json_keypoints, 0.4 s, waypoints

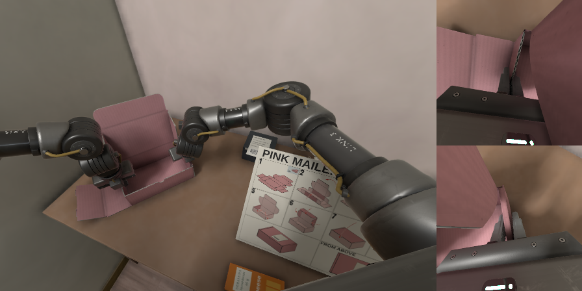R 640 18 43, 60 17 -79, 31 -95 3, 15. L 555 241 26, 29 8 -95, 26 -97 0, 2. Base. Camera 124 -18 594, 68 -15 -71, -22 -98 0
{"right": {"points": [568.1, -1.7, 137.3, 634.2, 35.0, 42.5, 644.9, 1.7, 43.5]}, "left": {"points": [519.4, 231.7, 140.3, 557.6, 230.6, 25.9, 551.8, 252.2, 26.0]}, "base": [0.0, 0.0, 0.000]}

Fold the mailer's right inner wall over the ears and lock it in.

{"right": {"points": [565.4, -2.0, 112.4, 636.6, 35.1, 21.6, 647.2, 1.9, 23.0]}, "left": {"points": [520.9, 231.2, 132.6, 558.2, 231.8, 18.1, 553.0, 251.2, 18.3]}, "base": [-0.2, 0.0, 0.001]}
